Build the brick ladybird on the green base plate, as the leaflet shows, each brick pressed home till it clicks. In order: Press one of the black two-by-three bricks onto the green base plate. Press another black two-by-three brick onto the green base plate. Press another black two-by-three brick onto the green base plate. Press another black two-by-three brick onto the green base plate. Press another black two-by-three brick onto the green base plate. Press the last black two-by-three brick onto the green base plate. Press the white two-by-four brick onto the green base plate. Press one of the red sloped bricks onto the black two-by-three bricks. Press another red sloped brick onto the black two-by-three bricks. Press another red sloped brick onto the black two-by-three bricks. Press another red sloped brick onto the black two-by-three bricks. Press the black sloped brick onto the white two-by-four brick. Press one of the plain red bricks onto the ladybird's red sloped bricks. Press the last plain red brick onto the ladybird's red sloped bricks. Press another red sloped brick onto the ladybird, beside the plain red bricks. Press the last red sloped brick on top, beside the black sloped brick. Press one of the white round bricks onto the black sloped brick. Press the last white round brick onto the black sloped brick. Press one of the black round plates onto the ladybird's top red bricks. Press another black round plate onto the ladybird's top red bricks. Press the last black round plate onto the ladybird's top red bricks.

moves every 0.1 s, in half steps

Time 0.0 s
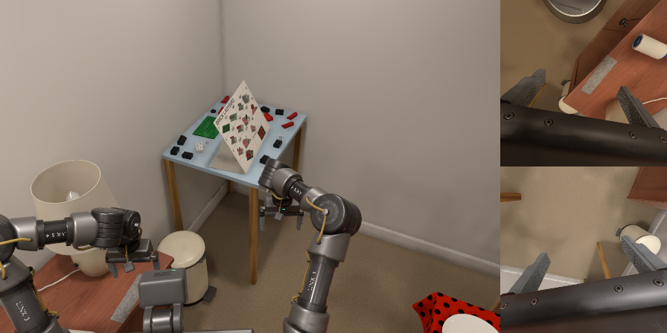C539 R524758481500600500400500496110e552683424 L417747426500600500400500496110e364661386

hold
R500498500 L500498500
R500490500e500490500 L500490500e500492500
R500480500e500480500 L500482500e500480500
R500472500e500470500 L500472498e500470502
R500464500e502464500 L500464498e500462502
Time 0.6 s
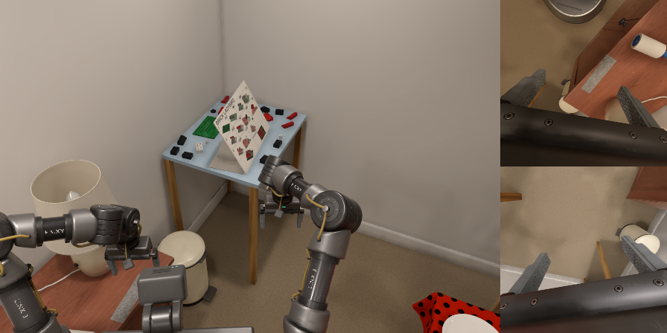C539 R524755481500600500400500496110e552680424 L417744427500600500400500496110e364658386

R500456500e500458500 L500456500e500456500
R500448500e498452498 L500448500e501454496
R500442498e494450497 L500444500e501454494
R500448498e496454498 L498450500e501456496
R498454498e498456500 L498454500e500456498
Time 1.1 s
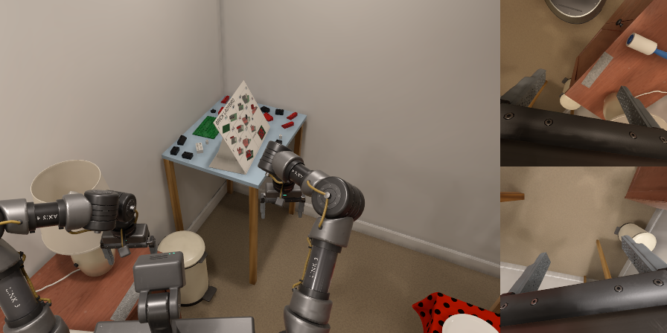C539 R525743481500600500400500496110e552668423 L418731426500600500400500496110e364646385

R500458500e500458500 L500456500e500456500
R500460500e502458502 L502458500e500458502
R500460500e500458500 L500458500e500458502
R500460500e500458500 L500460500e500458500
R500458500e500458500 L500460500e500458500
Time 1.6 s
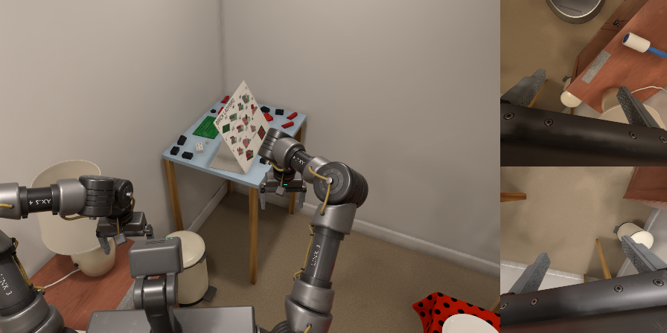C539 R524731481500600500400500496110e551657424 L417719426500600500400500496110e364635385

R500456500e500458500 L500458500e500458500
R500456500e500458500 L500456500e500458500
R500458500e502458500 L500458500e500458500
R500458500e500458500 L500456498e500456500
R500458500e500456500 L500458500e500456500
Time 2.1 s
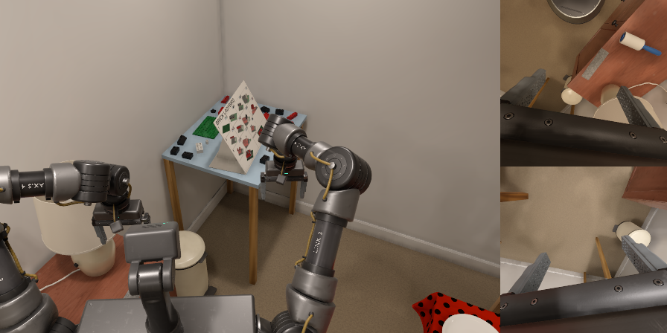C539 R524720481500600500400500496110e552646424 L417708426500600500400500496110e364624386

R500456500e500456500 L500456500e500456500
R500458498e502458500 L500460500e500458502
R500458500e502458500 L500458500e500458500
R500458500e500458500 L500458500e500458500
R500458500e500458500 L500458500e500458500
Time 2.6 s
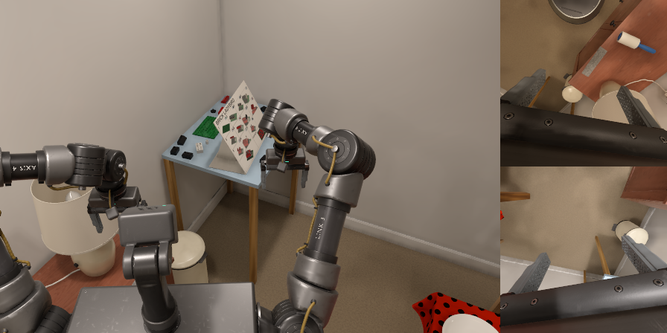C539 R524709481500600500400500496110e552635424 L417697427500600500400500496110e364613386

R500456500e500456500 L500456498e500456500
R500456500e500456500 L500456498e500456500
R500456500e500456500 L500456500e500456500
R500456498e500456500 L500456500e500456500
R500458498e502458500 L500458500e500456500
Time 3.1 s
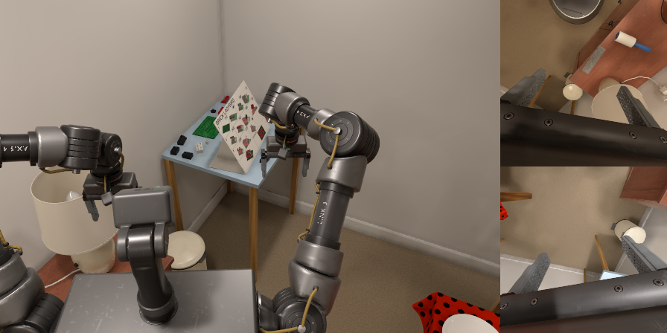C539 R524698481500600500400500496110e552624424 L418686426500600500400500496110e364602386

R500462500e504458501 L500462500e500458502
R500470500e506462503 L498470500e499460508
R500480500e504474502 L498480500e499472506
R500488500 L500488500e500486502
hold
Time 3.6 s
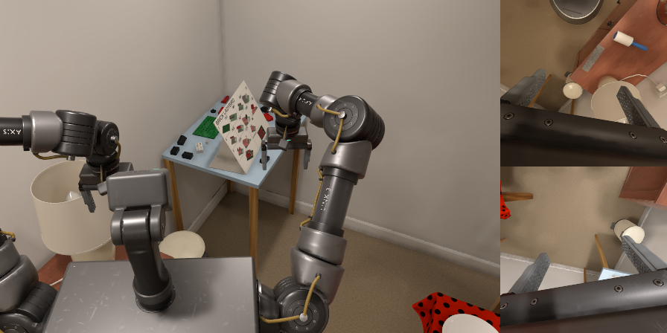C539 R525691481500600500400500496110e552616424 L417679426500600500400500496110e364594387

hold
hold
R499502496500498500460
R499524476498492504460
R499550449497484506460
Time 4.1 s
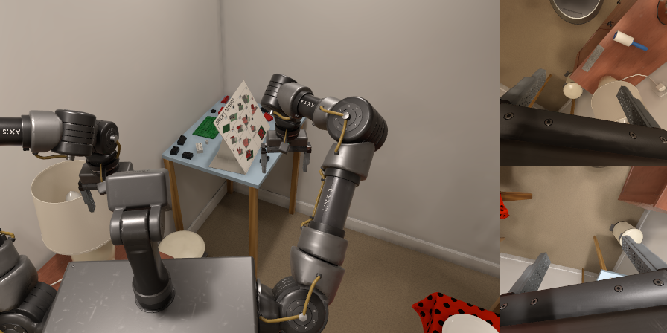C539 R524694478499600499400499492103e554616424 L417679426500600500400500496110e364594386

R502574426495476509500
R503584414493472511460
R502590407491470511460
R498592405491468509460
R496590409491468509460e561564500
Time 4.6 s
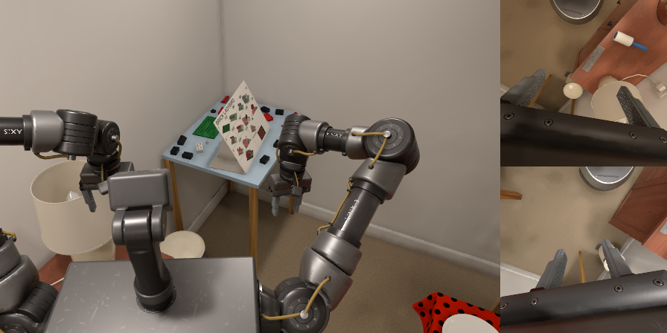C539 R524717455492599492406490467047e574628421 L418679426500600500400500496110e364594386

R498590409491470509465e552564503
R500590407491470509500e542560503
R502590407489470509500e531556508
R502592405489470509500e528574514
R502590407489470507500e524582517
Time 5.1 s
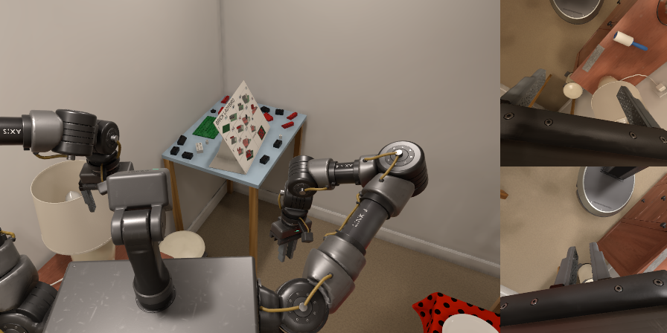C539 R524740432489597481419479445020e584645423 L418679426500600500400500496110e364593387

R502590407489470505500e513578522
R502590407487470504500e501572526
R502590407487470504500e492572529
R502590405487470504500e492592527
R502588407487470504500e489604525
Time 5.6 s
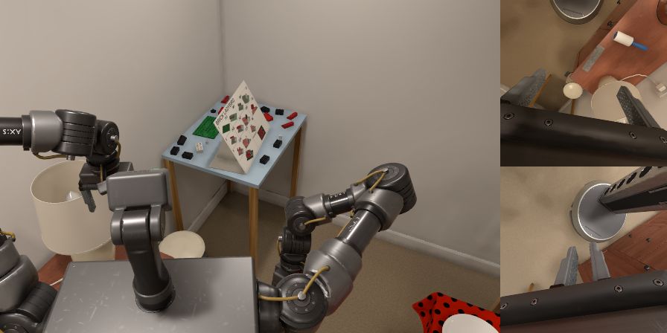C539 R525764408492594467437470428020e584665430 L417679426500600500400500496110e364594386

R504590408488470502500e481610524 Le498500500
R505594414490472503500e471610520
R504598422490474501500e474618511
R503606432492480501500e478624495
R501612444494484501500e480620485
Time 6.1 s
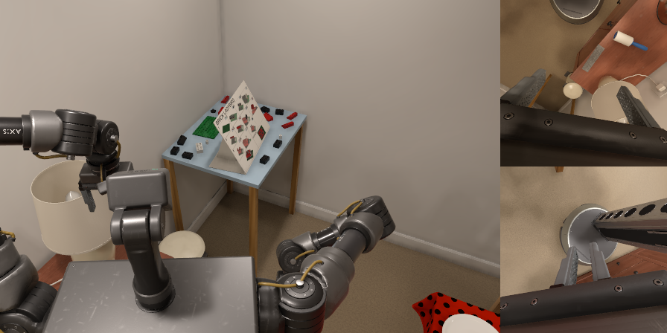C539 R526787389499591458454462420020e578696434 L417679426500600500400500496110e364594387

R504618456496488499500e488618470
R502620468498492500500e489610460
R501624476498496500500e487596460
R500624484500498500500e480580467
R500624488e474574470
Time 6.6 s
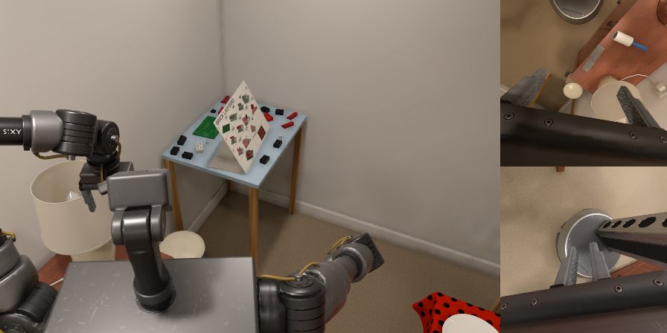C539 R526821380502589455460460418020e574722425 L418679426500600500400500496110e364594387

R501626490e470572470
R501628492e464570469
R501626492
R501626492
R499626492502500500500
